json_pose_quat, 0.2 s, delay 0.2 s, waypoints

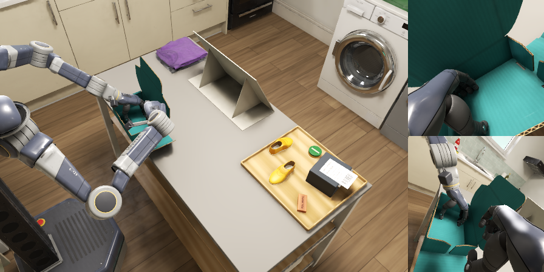R 506 -139 149, 6 35 -94, 38 86 34, 30, tips 15 16 107, 16 78 107, 6 43 74, -10 40 66, -21 39 60. L 517 26 18, 2 -17 -99, -99 10 -4, 62, tips 12 -7 123, 21 -84 126, 4 -84 125, -12 -86 122, -27 -88 109. Base. Camera 142 -994 1111, 38 53 -76, 81 -59 0
{"right": {"position": [0.506, -0.139, 0.149], "rotation": [0.007, -0.195, -0.965, -0.178], "gripper": 0.030, "thumb": [0.015, 0.016, 0.107], "index": [0.016, 0.078, 0.107], "middle": [0.006, 0.043, 0.074], "ring": [-0.010, 0.040, 0.066], "little": [-0.021, 0.039, 0.060]}, "left": {"position": [0.517, 0.026, 0.018], "rotation": [0.050, 0.668, -0.739, 0.070], "gripper": 0.062, "thumb": [0.012, -0.007, 0.123], "index": [0.021, -0.084, 0.126], "middle": [0.004, -0.084, 0.125], "ring": [-0.012, -0.086, 0.122], "little": [-0.027, -0.088, 0.109]}, "base": [0.000, 0.000, 0.000]}

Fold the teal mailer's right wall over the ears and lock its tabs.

{"right": {"position": [0.487, -0.220, 0.144], "rotation": [-0.030, -0.191, -0.954, -0.227], "thumb": [0.016, 0.016, 0.107], "little": [-0.021, 0.039, 0.059]}, "left": {"position": [0.516, 0.025, 0.005], "rotation": [0.050, 0.670, -0.737, 0.073], "gripper": 0.061, "thumb": [0.015, -0.009, 0.124], "ring": [-0.012, -0.085, 0.122]}, "base": [0.000, 0.000, 0.001]}
